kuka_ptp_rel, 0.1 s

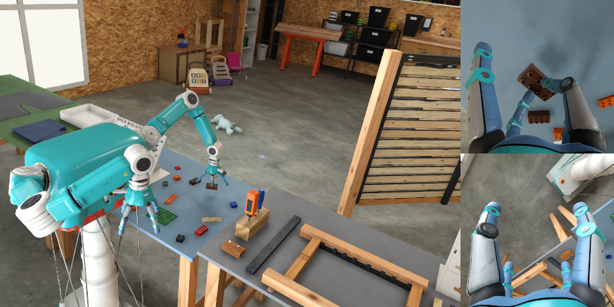R joints 96 45 -52 87 102 -115 -23, 458 -155 422, 0 0 -100, 0 100 0, 126, tips 0 -73 123, 72 0 123, 0 72 123, -72 0 123. L joints 51 118 -106 108 -74 34 -69, 180 631 73, 1 0 -100, 52 -85 1, 18, tips 0 17 123, 83 0 118, 0 -15 123, -85 0 118. Torso joints 432. Base. Camera 1130 -766 1129, -46 76 -45, 82 56 10

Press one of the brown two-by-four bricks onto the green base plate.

L: GRIP(3.5)
